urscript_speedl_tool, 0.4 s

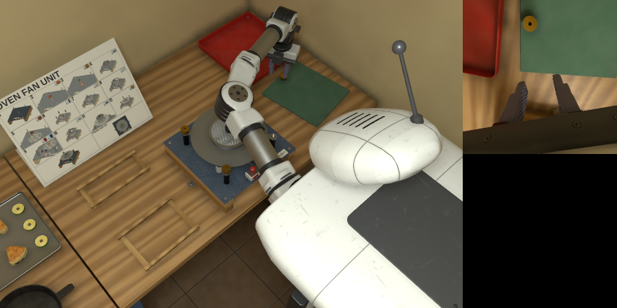R 163 1191 1147, 0 100 -1, 93 0 -37, 39. Base. Camera 1311, 0 83 56, 100 0 0

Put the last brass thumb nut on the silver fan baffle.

speedl(in_tool([0.165, 0.013, 0.120, 0.00, 0.00, -0.51]), a=5)
rq_move(165)
set_base([0.000, 0.000, 0.000])
